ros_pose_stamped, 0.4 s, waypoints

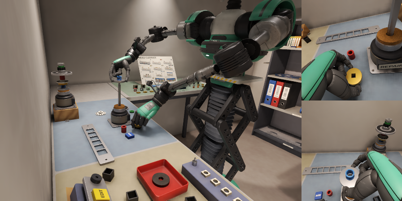R 523 -168 228, 18 56 -81, 95 -31 0, 34, tips 14 14 124, 14 81 125, 6 45 63, -10 43 56, -22 42 51. L 462 -69 24, 13 -35 -93, -94 -34 0, 30, tips 15 -15 124, 15 -77 125, 6 -44 73, -10 -40 65, -21 -40 59. Base. Camera 798 660 408, -46 -83 -31, -88 47 5
right_pose: {position: {x: 0.5230, y: -0.1675, z: 0.2278}, orientation: {x: -0.770, y: -0.557, z: -0.250, w: 0.182}}
right_gripper: {position: 0.0336}
right_thumb: {thumb_x: 0.0141, thumb_y: 0.0143, thumb_z: 0.1242}
right_index: {index_x: 0.0145, index_y: 0.0808, index_z: 0.1253}
right_middle: {middle_x: 0.0064, middle_y: 0.0449, middle_z: 0.0631}
right_ring: {ring_x: -0.0100, ring_y: 0.0433, ring_z: 0.0556}
right_little: {little_x: -0.0219, little_y: 0.0418, little_z: 0.0507}
left_pose: {position: {x: 0.4616, y: -0.0689, z: 0.0237}, orientation: {x: 0.804, y: -0.564, z: 0.156, w: 0.109}}
left_gripper: {position: 0.0305}
left_thumb: {thumb_x: 0.0152, thumb_y: -0.0150, thumb_z: 0.1242}
left_index: {index_x: 0.0152, index_y: -0.0774, index_z: 0.1254}
left_middle: {middle_x: 0.0060, middle_y: -0.0436, middle_z: 0.0730}
left_ring: {ring_x: -0.0097, ring_y: -0.0404, ring_z: 0.0652}
left_little: {little_x: -0.0213, little_y: -0.0395, little_z: 0.0589}
base: {forward: 0.0000, left: 0.0000, turn_left: 0.000}

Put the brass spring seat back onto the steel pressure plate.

right_pose: {position: {x: 0.5224, y: -0.1681, z: 0.1653}, orientation: {x: -0.770, y: -0.557, z: -0.251, w: 0.182}}
right_gripper: {position: 0.0187}
right_thumb: {thumb_x: 0.0161, thumb_y: 0.0379, thumb_z: 0.1194}
right_index: {index_x: 0.0178, index_y: 0.0569, index_z: 0.1213}
right_middle: {middle_x: 0.0064, middle_y: 0.0450, middle_z: 0.0631}
right_ring: {ring_x: -0.0103, ring_y: 0.0427, ring_z: 0.0557}
right_little: {little_x: -0.0215, little_y: 0.0417, little_z: 0.0507}
left_pose: {position: {x: 0.4613, y: -0.0693, z: 0.0238}, orientation: {x: 0.804, y: -0.564, z: 0.157, w: 0.109}}
left_gripper: {position: 0.0337}
left_thumb: {thumb_x: 0.0152, thumb_y: -0.0131, thumb_z: 0.1242}
left_index: {index_x: 0.0149, index_y: -0.0797, index_z: 0.1254}
left_middle: {middle_x: 0.0059, middle_y: -0.0436, middle_z: 0.0741}
left_ring: {ring_x: -0.0098, ring_y: -0.0399, ring_z: 0.0658}
left_little: {little_x: -0.0212, little_y: -0.0397, little_z: 0.0588}
base: {forward: 0.0000, left: -0.0002, turn_left: 0.000}
